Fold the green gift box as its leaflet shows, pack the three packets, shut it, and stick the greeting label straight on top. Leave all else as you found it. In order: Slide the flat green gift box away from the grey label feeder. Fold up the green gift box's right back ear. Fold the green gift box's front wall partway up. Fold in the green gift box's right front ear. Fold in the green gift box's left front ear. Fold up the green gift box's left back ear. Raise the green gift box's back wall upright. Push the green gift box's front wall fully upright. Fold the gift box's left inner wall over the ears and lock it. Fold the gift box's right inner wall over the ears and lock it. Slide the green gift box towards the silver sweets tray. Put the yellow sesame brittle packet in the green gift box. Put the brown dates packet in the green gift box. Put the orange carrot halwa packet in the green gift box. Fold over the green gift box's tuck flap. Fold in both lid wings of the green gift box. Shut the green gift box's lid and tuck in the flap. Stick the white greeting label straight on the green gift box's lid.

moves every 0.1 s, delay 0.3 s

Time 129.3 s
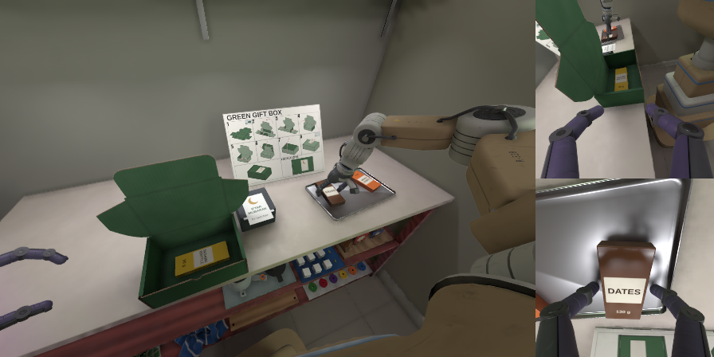C540 R560628380493597525404500471073t500455646i500545646e598539325 L401589282573556538535517408060t500539647i500462646e362548200 E474540

Rt500503499i500493499
Rt500507499i500487498
R501496499t500510498i500484497
R501485499t500513498i500483497
R499471499i500483497
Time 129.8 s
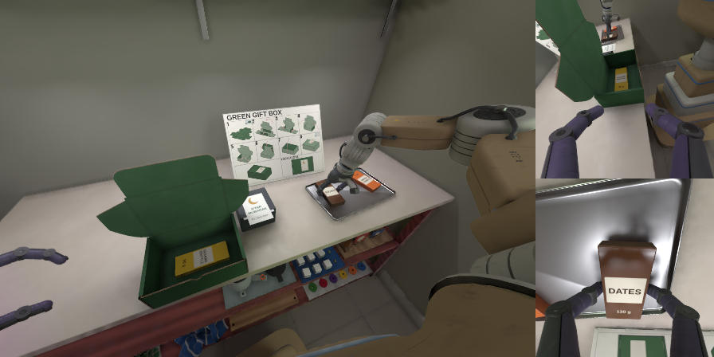C540 R560628380493597525404500471056t500463646i500536646e598539325 L401589282573556538535517408060t500539647i500462646e362548200 E474540

R496456497500498500500t500513498e501480497
R491449492500496500500e499476497
R479460482500490500500
R466477472500484500500
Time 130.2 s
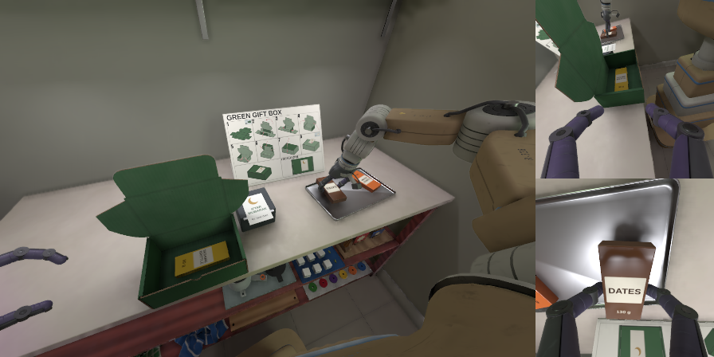C540 R559618379492597525404500470054t500465646i500535646e599535323 L401589282573556538535517408060t500539647i500462646e362548199 E474540

R460489467500481500500
R458494466499480500500
R458496466499480500500
R457496465499480500500e482491508
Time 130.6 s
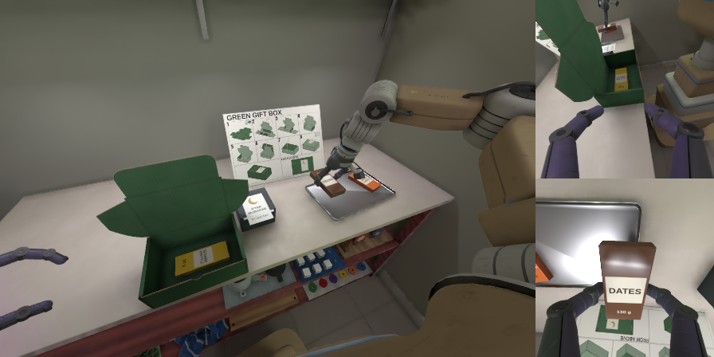C540 R547607370488596524412500452054t500465646i500535646e598530323 L401589282573556538535517408060t500539647i500462646e362548200 E474540

R458496465500480500500
R458495465500480500500
R458495465499480501500
R457495465499479501500
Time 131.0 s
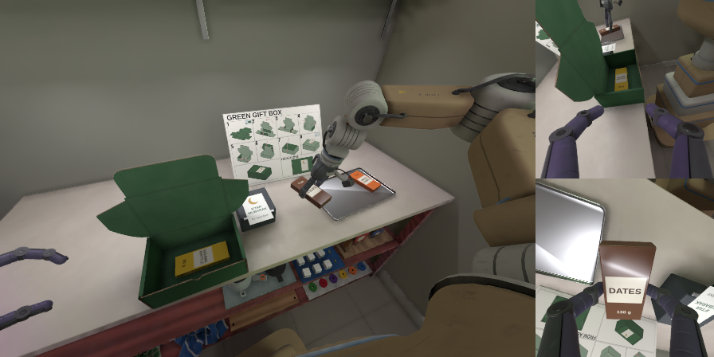C540 R529605356482597519429501430054t500465646i500535646e591527326 L401589282573556538535517408060t500539647i500462646e362548200 E474540

R458496466499480501500
R459496466500480500500e464492507
R458495465500480500500e460490505
R458495467500480501500e460493503
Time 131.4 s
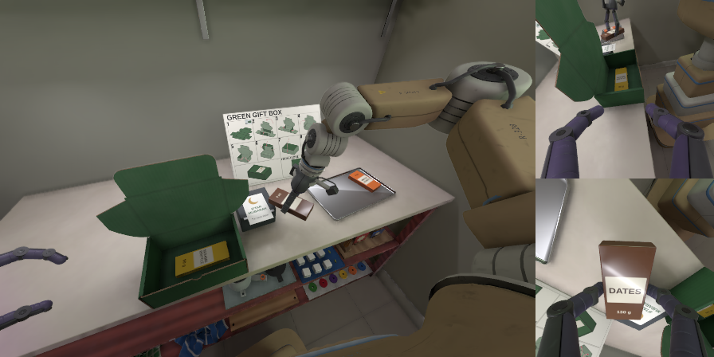C540 R512604342478597513452500412054t500465646i500535647e579524330 L401589282573556538535517408060t500539647i500462646e363548200 E474540

R457496469499480501500e459496502
R457497472499481501500
R456497476500481500500
R457498480500481500500
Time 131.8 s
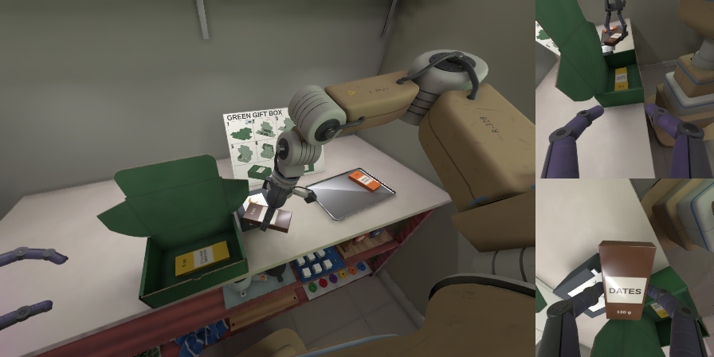C540 R494603328475597506479500402054t500465646i500535647e563521331 L401589282573556538535517408060t500539647i500462646e363548200 E474540

R458497483500482501500
R457498484500482501500
R458498486500483501500
R458498485500482501500
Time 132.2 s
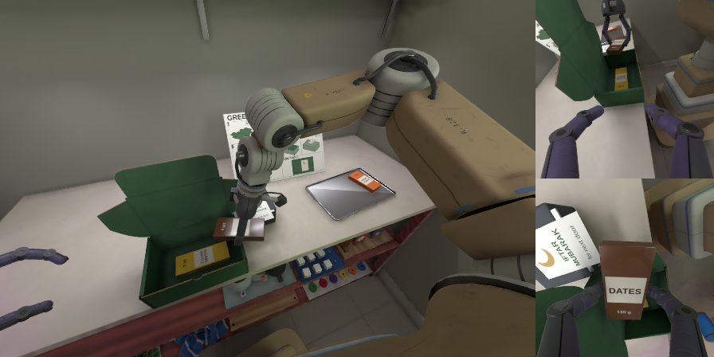C540 R475603319475597498507500400054t500465646i500535647e544521329 L401589282573556538535517408060t500539647i500462646e363548200 E474540

R463498487500484501500e463500482
R469498489500487501500e468499482
R482497494501493501500
hold
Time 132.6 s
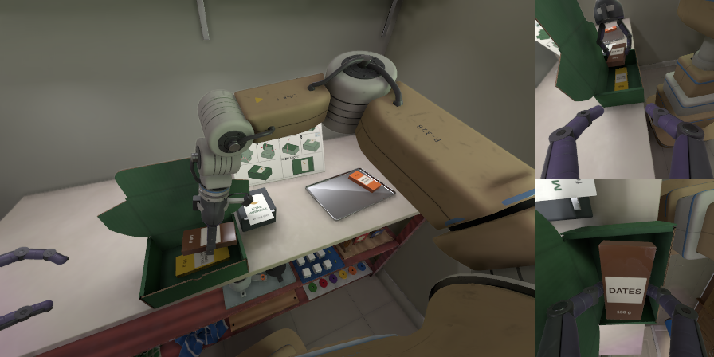C540 R458603313476597492531499405054t500465646i500535647e528521323 L401589282573556538535517408060t500539647i500462646e363548200 E474540

R502498500
hold
hold
hold
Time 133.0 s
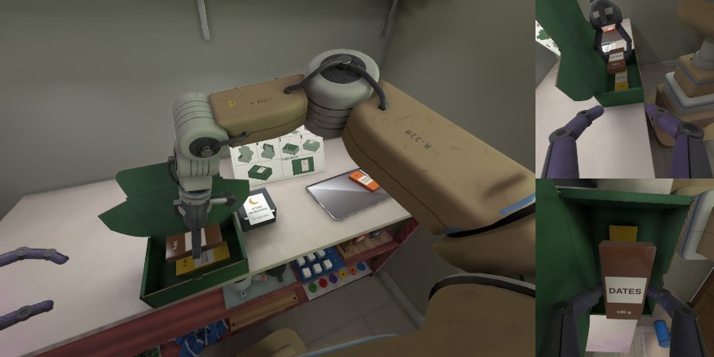C540 R453603312476597491537500407054t500465646i500535647e523521320 L401589282573556538535517408060t500539647i500462646e363548200 E474540

R502499499
R503499499
hold
hold
hold
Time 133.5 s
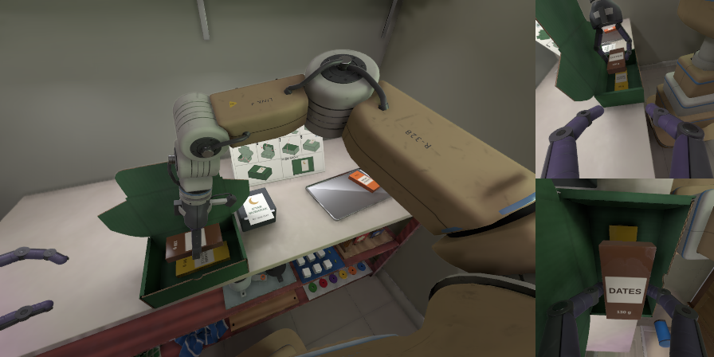C540 R453603311476597491537500407054t500465646i500535647e524521320 L401589282573556538535517408060t500539647i500462646e363548200 E474540

R502512501
R501527502
R501535502
R501535502
R501529501
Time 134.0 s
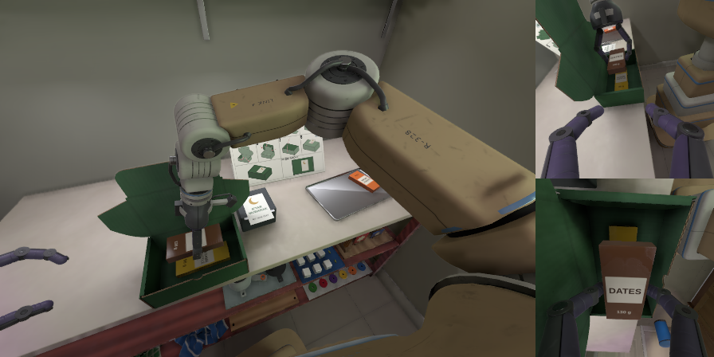C540 R453607312476597491537500407054t500465646i500535647e523525321 L401589282573556538535518408060t500539647i500462646e363548200 E474540

R501521501
R501513500
R502509500
hold
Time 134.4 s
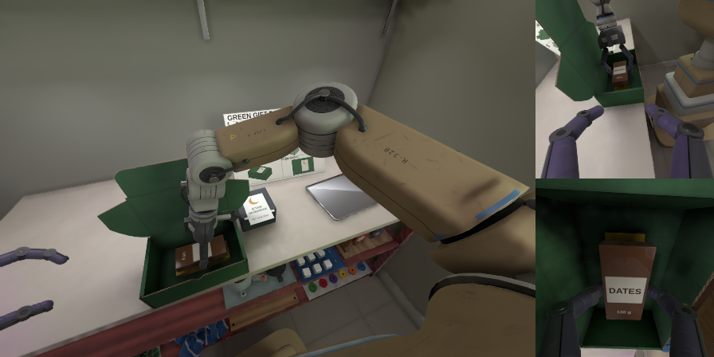C540 R453621313476597491537500407054t500465646i500535647e521533322 L401589282573556538535517408060t500539647i500462646e363548200 E474540

hold
hold
R501498500
hold
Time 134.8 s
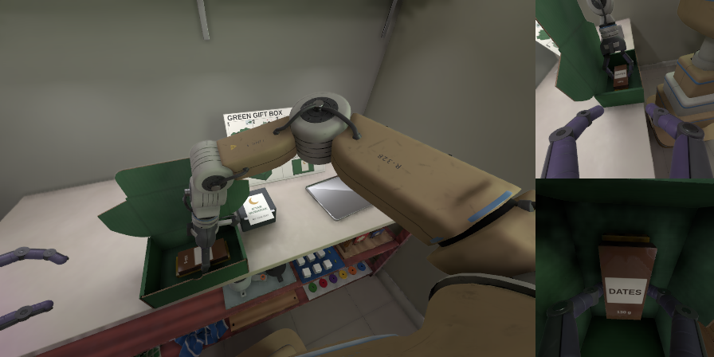C540 R453624313476597491537500407054t500465646i500536646e521535322 L401589282573556538535518408060t500539647i500462646e363548200 E474540

hold
R502499499
hold
R501498499
R501498500
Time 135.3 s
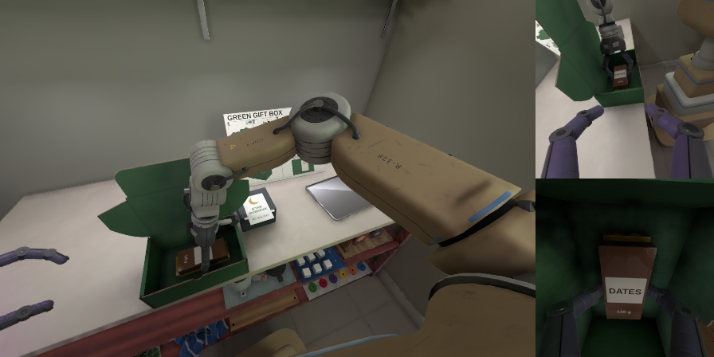C540 R453624313476597491537500407054t500465646i500535646e521535322 L401589282573556538535517408060t500539647i500462646e363548200 E474540

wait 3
Rt500506499i500490498
Rt500501500i500499500
Rt500498500i500502500
Rt500496500i500504500
Rt500493500i500506500
Ri500506500
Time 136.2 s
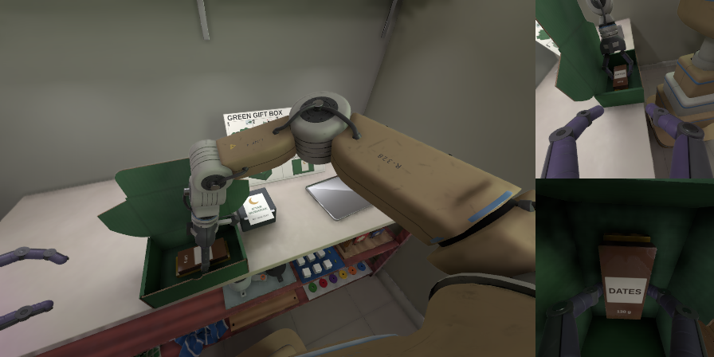C540 R452624313476597491537500407056t500464646i500537647e521535322 L401589282573556538535517408060t500539647i500462646e363548200 E474540

Ri500503500
Rt500499500
R502493499
R503480498
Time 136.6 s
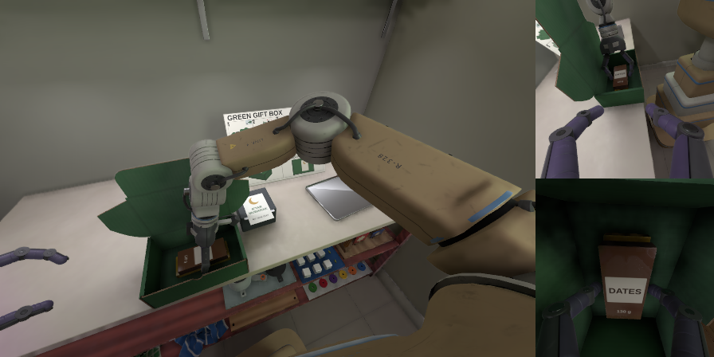C540 R452624313476597491537500407069t500457646i500543647e521535322 L401589282573556538535517408060t500539647i500462646e363548200 E474540

R505465498
R508454499500501500500
R518458504499504500500
R535475514499508499500
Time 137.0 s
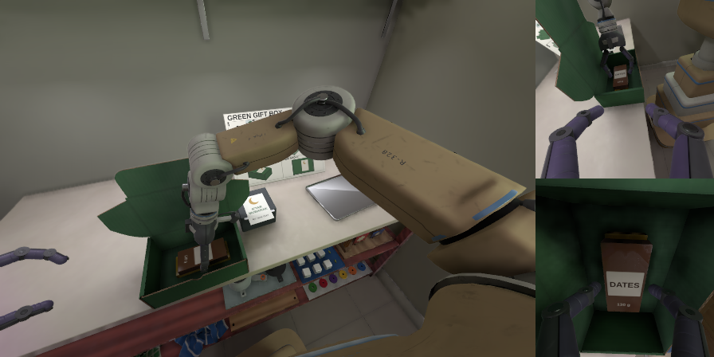C540 R453616313476597491537501407069t500457646i500543647e522530322 L401589282573556538535517408060t500539647i500462646e363548200 E474540

R548490521499511499500
R552498523500512499500
R553501523500512499500e548499514
R551501523500512499500e547499510
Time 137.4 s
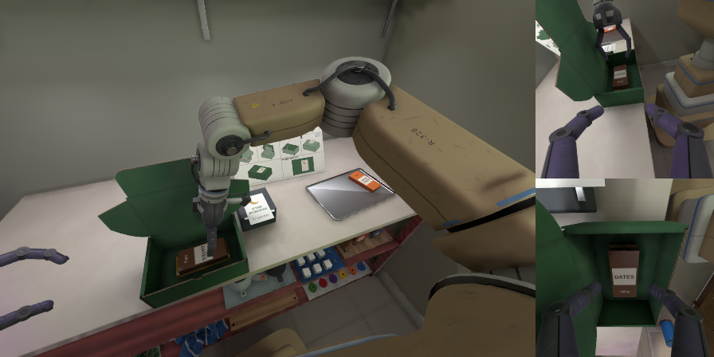C540 R465605318475597493527500404069t500457646i500542647e536523327 L401589282573556538535517408060t500539647i500462646e363548200 E474540

R551501523499512499500e545501506
R551501523499512499500
R553501524500512499500
R551500523500512499500
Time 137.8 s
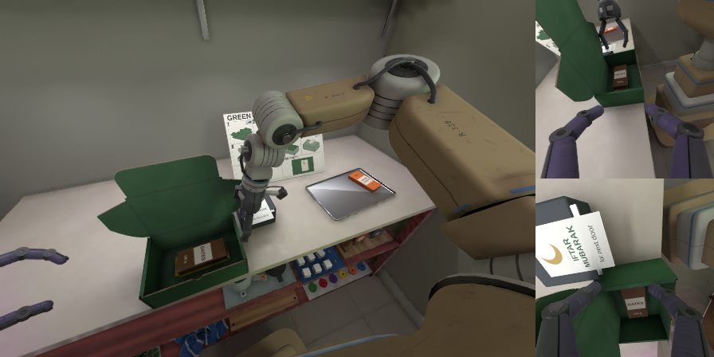C540 R486606328475597497510500400069t500457646i500542647e556523332 L401589282573556538535518408060t500539647i500462646e363548200 E474540

R551500523500512499500
R551501523500512499500
R552501523500513499500
R551501523500513499500e537504487
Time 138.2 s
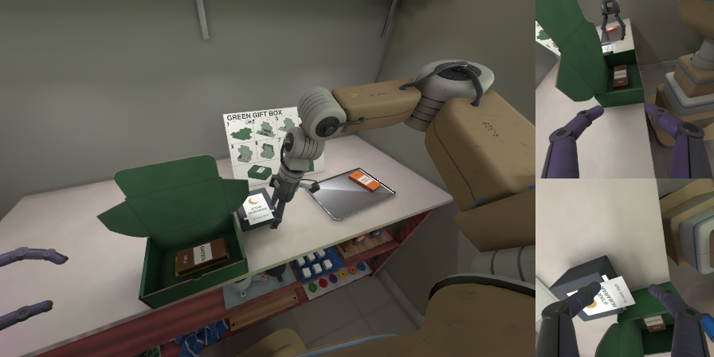C540 R507606338475597501492499400069t500457646i500542647e576525331 L401589282573556538535518408060t500539647i500462646e363548200 E474540

R551501523500512499500
R550500523500512499500
R551500524500512499500
R552500524500513499500
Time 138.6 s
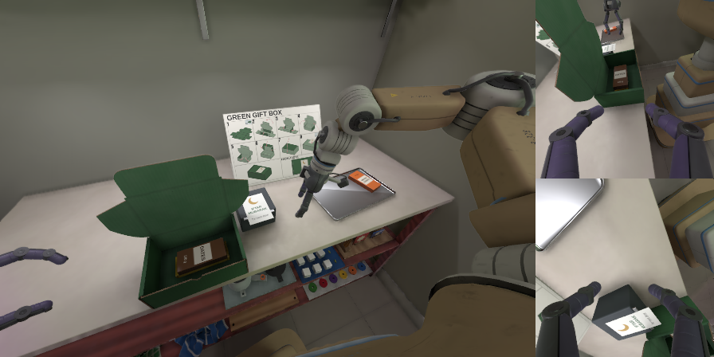C540 R528607348477597505474499403069t500457646i500542647e594528325 L401589282573556538535517408060t500539647i500462646e362548200 E474540

R551501523500513499500
R551501523500512498500
R550501523501512498500e511501491
R550500523501513499500e509500492
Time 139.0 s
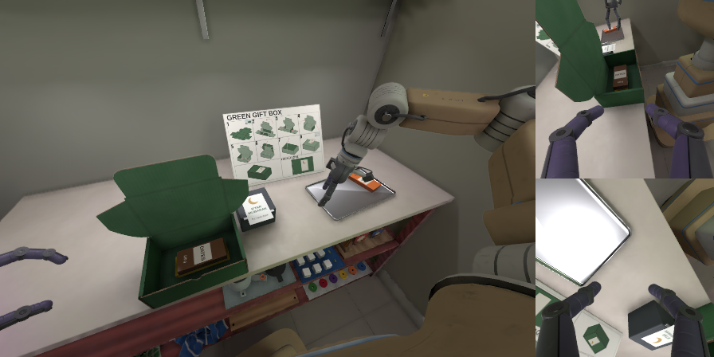C540 R549608359478597508457498410069t500457646i500542647e605532319 L401589282573556538535517408060t500539647i500462646e362548200 E474540

R550500523501513499500e506503495
R552500523500513499500e503503498
R551500524500512499500
R550500524501512498500
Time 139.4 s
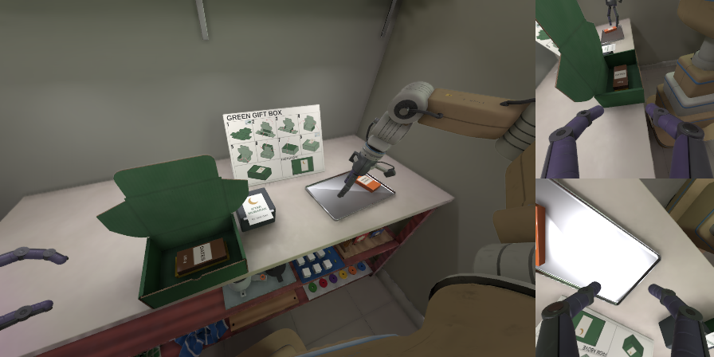C540 R570609369481597512442499419069t500457646i500542647e610533315 L400589282573556538535517408060t500539647i500462646e362548200 E474540

R549500523501512498500
R550500523500513498500
R546500522500512498500
R541501520500511499500
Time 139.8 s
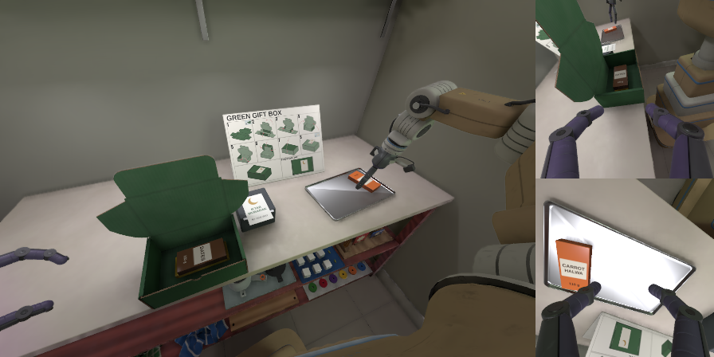C540 R592610379484598515428499430069t500457646i500542647e609534316 L400589282573556538535517408060t500539647i500462646e362548200 E474540

R530499516501508499500e464508525
R514497509502503498500e479507514
R503496502e493502504
Re498500501
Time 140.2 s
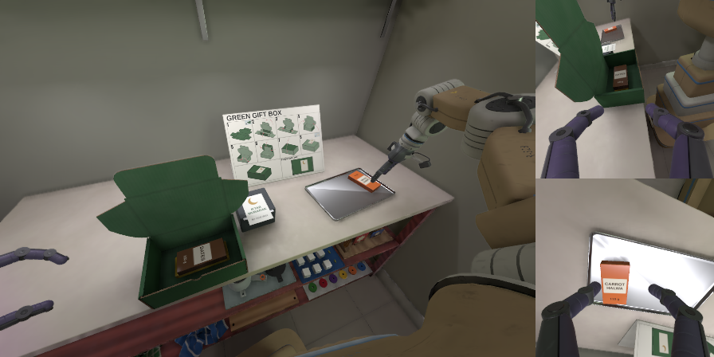C540 R608611387487598516419498442069t500457646i500542647e596536325 L400589282573556538535517408060t500539647i500462646e362548200 E474540

hold
hold
hold
hold
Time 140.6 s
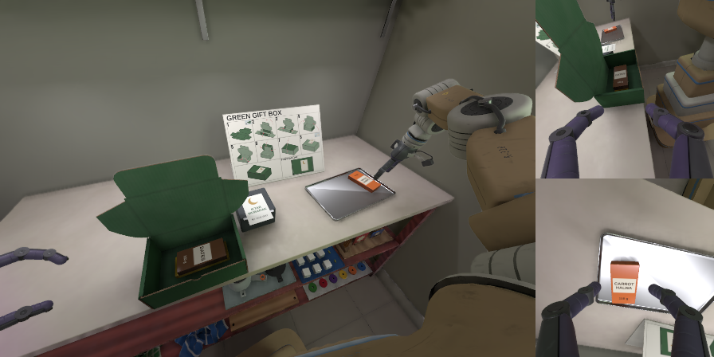C540 R609610388488598517418500442069t500457646i500542647e594536326 L400589282573556538535518408060t500539647i500462646e362548200 E474540

R498498498
hold
R498498497
hold
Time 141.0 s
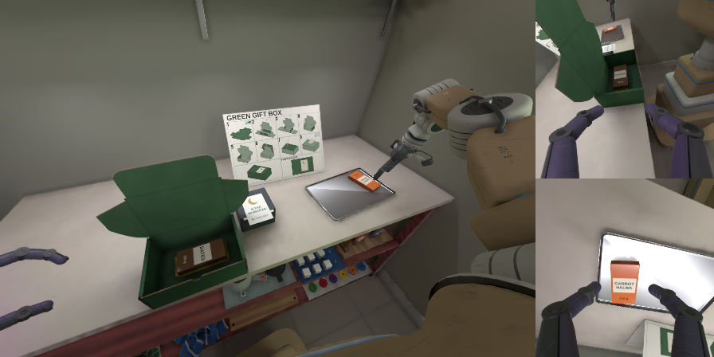C540 R609610388488598517418500442069t500457646i500542647e594536326 L400589282573556538535517408060t500539647i500462646e362548200 E474540

hold
R498500500t500499500i500501500
R492506508501500501500t500496500i500503500
R486513517502500502500
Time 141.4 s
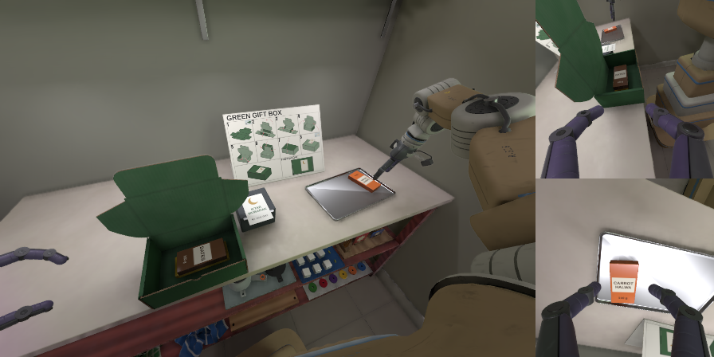C540 R609610388488598517418500442069t500457646i500542647e595535326 L400589282573556538535517408060t500539647i500462646e362548200 E474540

R483521521503500502500i500503500
R484526520504500502500
R490526512
R497523504
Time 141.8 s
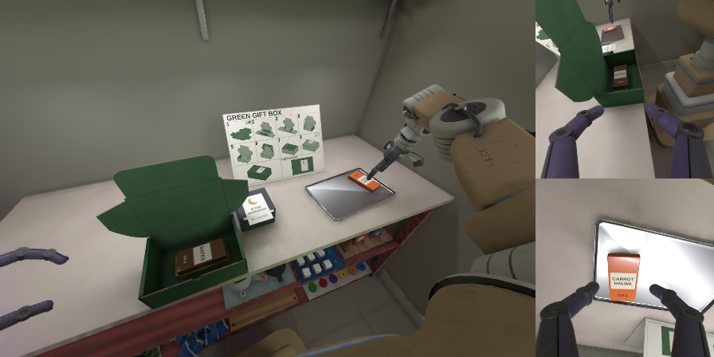C540 R604616394486597519419500442075t500454646i500545647e588541329 L400589282573556538535517408060t500539647i500462646e362548200 E474540

R500518499
R500512498
R499506498
hold
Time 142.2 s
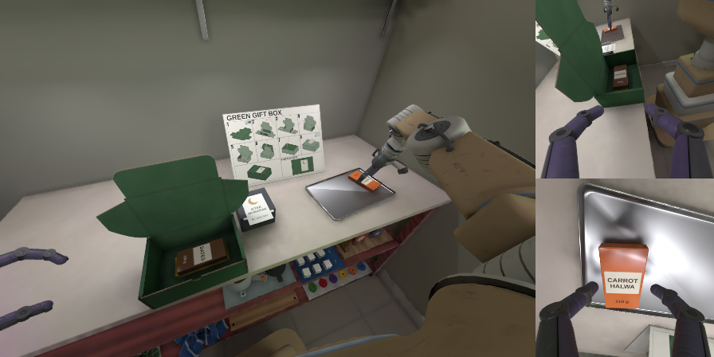C540 R602626398485597521418500442076t500453646i500546647e586549330 L401589282573556538535517408060t500539647i500462646e362548199 E474540

hold
hold
hold
R500498498
R501498498
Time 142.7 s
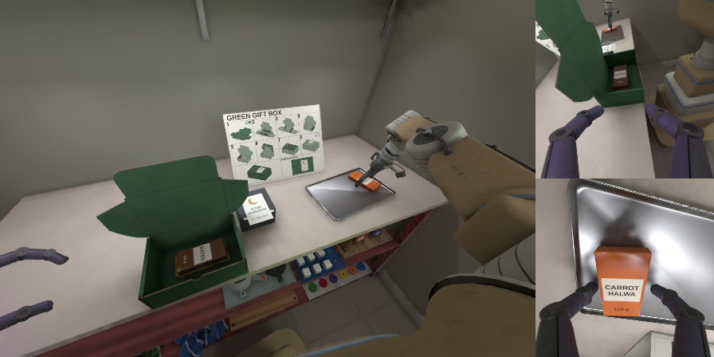C540 R602628398485597521418500442076t500453646i500546647e586550330 L400589282573556538535517408060t500539647i500462646e362548199 E474540

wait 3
Rt500512500i500488500
hold
Rt500512500i500488500
Rt500500499i500498500
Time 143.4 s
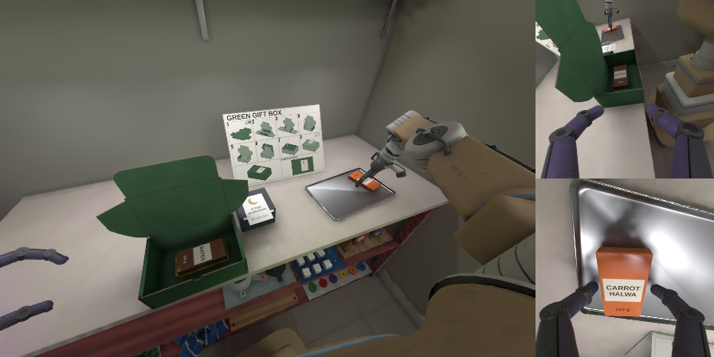C540 R602628398485597521418500442076t500454646i500546647e586550330 L401589282573556538535517408060t500539647i500462646e362548200 E474540

Rt500503499i500493499
Rt500507498i500486497
R499491498t500509499
R499479498t500513498i500483497
R498464497500499500500
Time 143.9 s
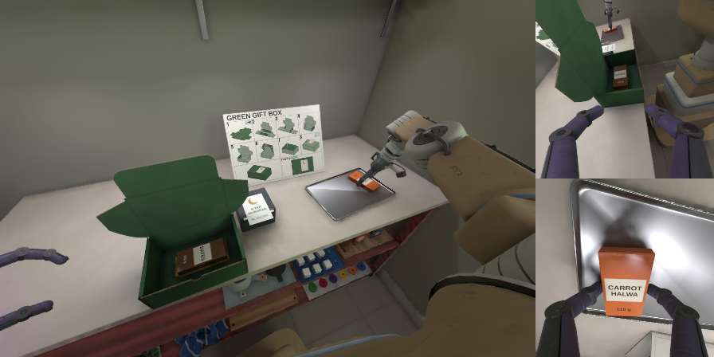C540 R602628398485597521418500442058t500462646i500537647e586550330 L400589282573556538535517408060t500539647i500462646e362548200 E474540

R495452494t500513498
R485456488500497500500i500483497e510465494
R471470478499493500500e530469484
R460482471499489500500e544480475
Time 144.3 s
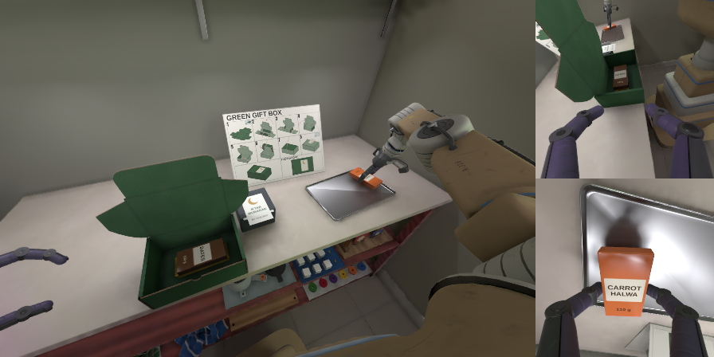C540 R602621398485597521419500442056t500463646i500536646e586545330 L400589282573556538535517408060t500539647i500462646e362548199 E474540

R456488469500487500500
R454493469500487500500
R453496469500488501500
R452497468500488501500
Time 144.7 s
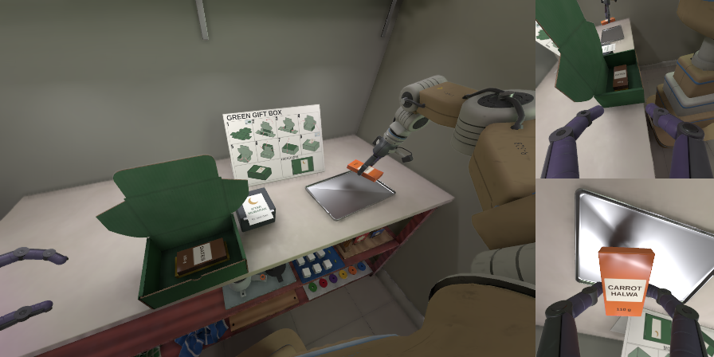C540 R589607389483597519426500433056t500464646i500536646e602533321 L401589282573556538534517408060t500539647i500462646e362548199 E474540

R453496468499488501500
R454496468499488501500
R453497468499487501500e494495504
R453497469499487501500
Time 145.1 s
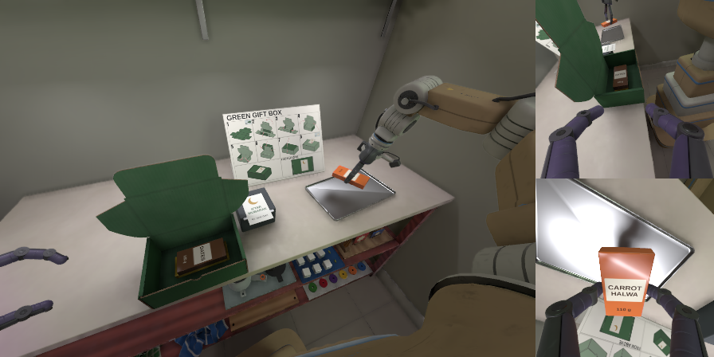C540 R572606378481597517437501423056t500464646i500536646e607534317 L400589282573556538534517408060t500539647i500462646e362548200 E474540

R453496469499488501500
R454497469499488501500
R454497469499488501500
R453497468499488501500
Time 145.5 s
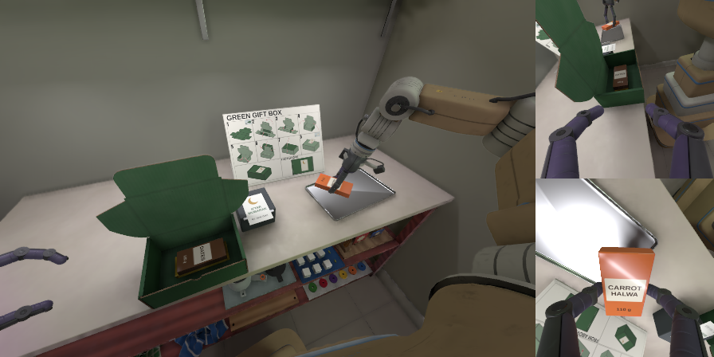C540 R551605364478597513453501412056t500464646i500536646e604532319 L400589282573556538535517408060t500539647i500462646e362548200 E474540

R454496469499488501500e472490514
R454496469499488501500
R455496470500488500500
R454497469500487500500
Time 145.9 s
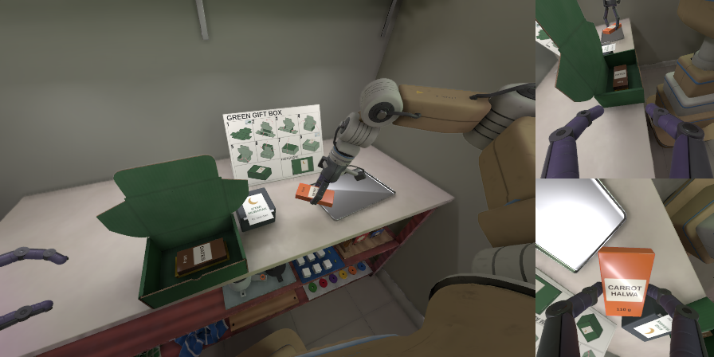C540 R532605352476597509469501405056t500464646i500536646e595529324 L401589282573556538535517408060t500539647i500462646e362548200 E474540

R454497469499487501500
R454496469499488501500
R454496470500488501500e454492507
R456497472500488500500e454492504
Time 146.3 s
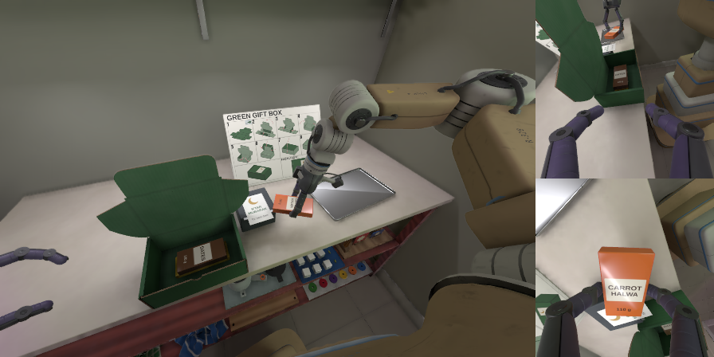C540 R513604339475597504486501401056t500464646i500536646e581526330 L401589282573556538535517408060t500539647i500462646e363548200 E474540

R456497474500488501500e453495501
R457497476499489501500
R457497479500489501500
R458498483500490500500
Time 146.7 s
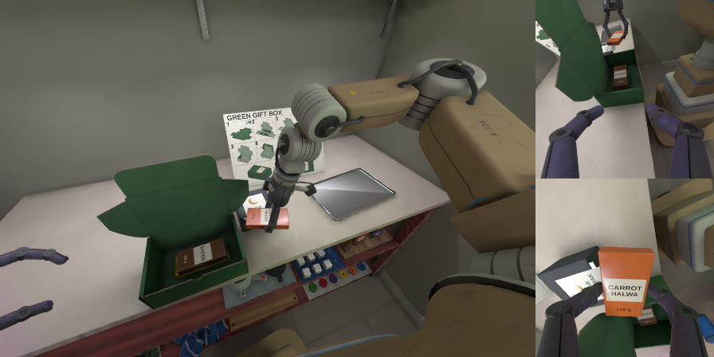C540 R494603327475597500503500400056t500464646i500536646e561523332 L401589282573556538535517408060t500539647i500462646e363548200 E474540

R458498485500490500500
R459498485500490501500
R458498485500489501500
R461498486500490501500
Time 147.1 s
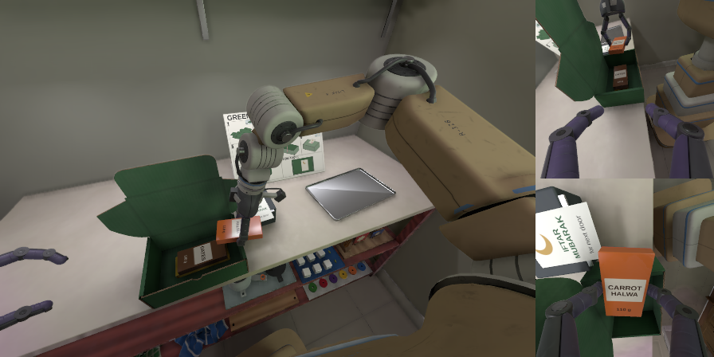C540 R475603319476597495519500402056t500464646i500536646e543523329 L401589282573556538535517408060t500539647i500462646e363548200 E474540

R466498487500492501500
R475498491501494501500
R488498495
hold
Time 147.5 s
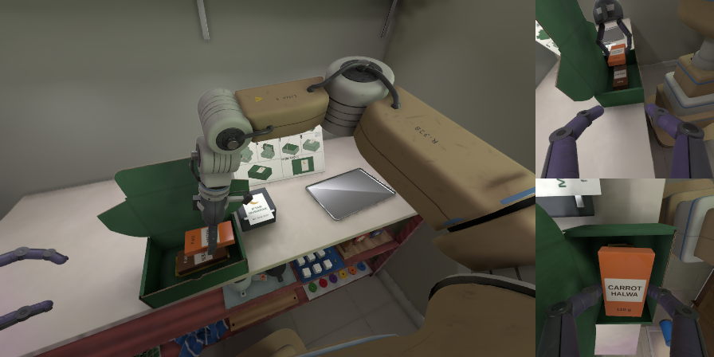C540 R458603313476597491533499406056t500464646i500536646e527523323 L401589282573556538535517408060t500539647i500462646e363548200 E474540

R502498500
hold
hold
hold
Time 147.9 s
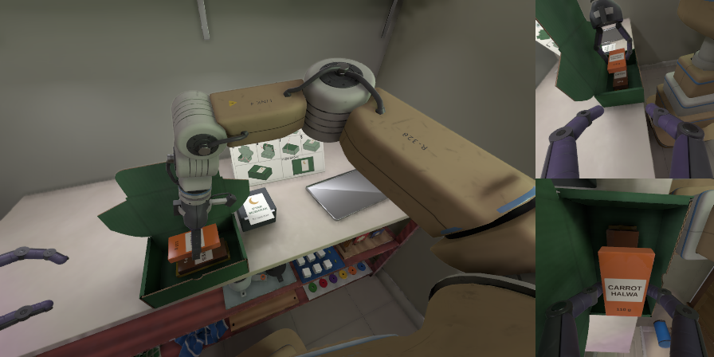C540 R453603311476597491537500407056t500464646i500536646e523523321 L401589282573556538535517408060t500539647i500462646e363548200 E474540

hold
R503498500
R504498501
hold
hold
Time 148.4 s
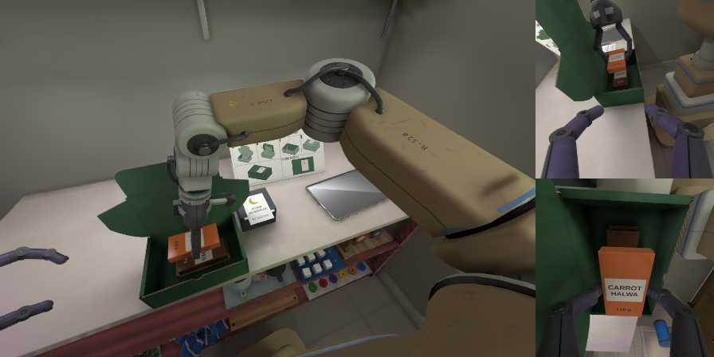C540 R453603311476597491537500407056t500464646i500536646e523523321 L401589282573556538535517408060t500539647i500462646e363548200 E474540

hold
R501510500 L503493507501499496500t500491499i500508500
R500522501 L505486515502498491500t500488499i500512500
R500529502e494517501 L507481523503496487500t500488499i500512500
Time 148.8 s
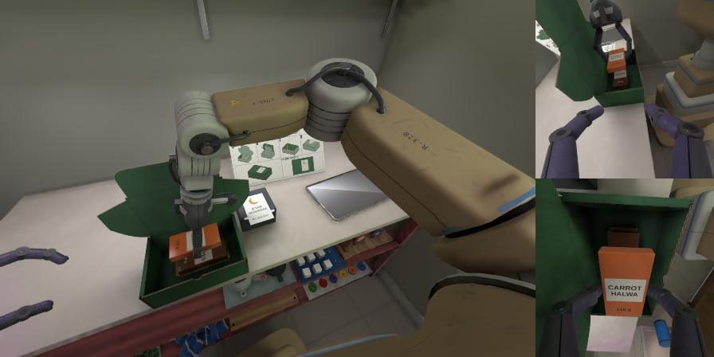C540 R453603312476597491537500407056t500464646i500536646e524523321 L401589282573556538535517408060t500539647i500462646e363548200 E474540

R501527502e495516501 L509478527503495484500t500499500i500504500
R501521501e496514501 L509477528503495483500t500494499i500509498
R501514501e497511501 L509477528504495483500t500496500i500504500
R501510500e498507501 L509477529504495483500t500493499i500510498
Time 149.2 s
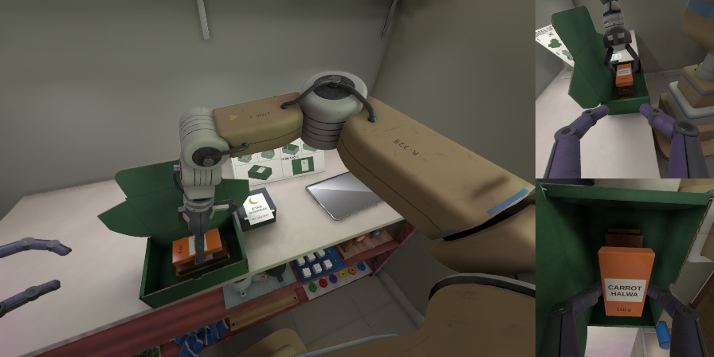C540 R453612312476597491537500407056t500464646i500536646e522529322 L403583289579545542540515410039t500527646i500472646e363551204 E474540

R502506500 L509476529504495483500t500486496i500521493
R502502499 L509476529504495483500t500497500i500504500
L511477529504495483500t500503501i500495502
L516482527503496487500t500508503
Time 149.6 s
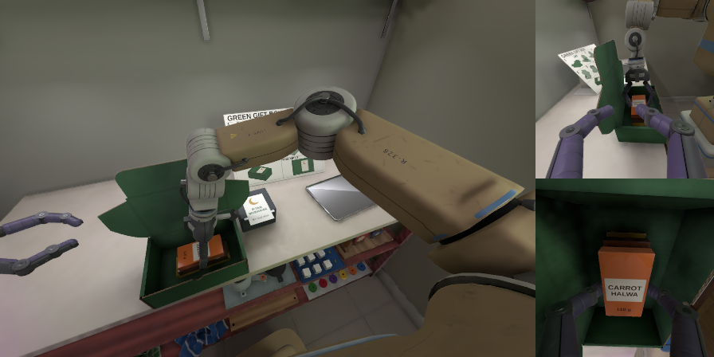C540 R453619313476597491537500407056t500464646i500536646e522533322 L406574302584523549549508413027t500522645i500479645e365557211 E474540

L521487525502497491500
L523493520501498495500
L523497516
L522498513
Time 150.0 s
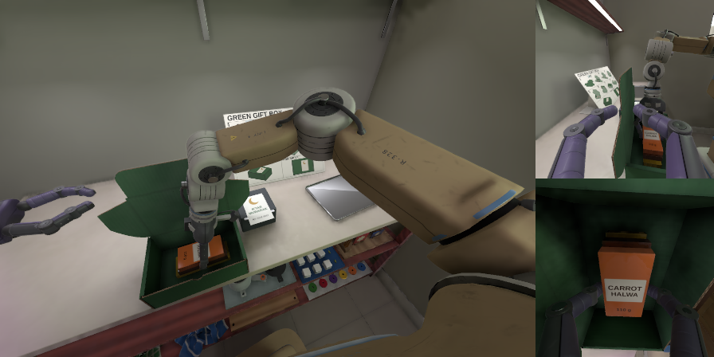C540 R453619313476597491537500407056t500464646i500536646e522533322 L411565314584503554554501416027t500523646i500479646e369565218 E474540

L520498510
L513499506
hold
hold
